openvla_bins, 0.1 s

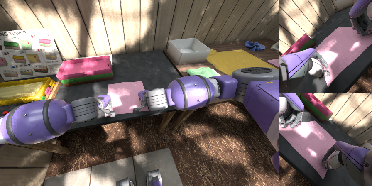R 25 70 541, 6 62 79, -32 -73 60, 0, tips 16 48 122, 21 59 125, 4 45 125, -12 48 121. L -174 92 523, -6 62 78, 1 79 -62, 1, tips 15 -40 125, 21 -65 126, 4 -47 125, -12 -47 121. Base. Camera 481, 0 -63 -78

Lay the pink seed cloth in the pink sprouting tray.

128 127 127 128 128 128 0 128 128 128 128 128 128 128 128 128 128 128 128 128 127 127 128 128 128 0 128 128 128 128 128 128 128 128 128 128 128 128 128 128 128
